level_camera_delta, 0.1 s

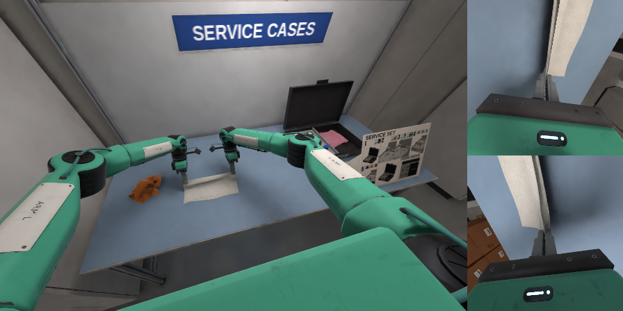R -3 671 524, 11 90 -43, -22 44 87, 3. L -246 670 462, 10 90 -42, 24 -43 -87, 3. Base. Head -14 46. Camera 723, 0 72 69, 100 0 0

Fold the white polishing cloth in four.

R498516510500500500499 L497516511500500500498 B500500500
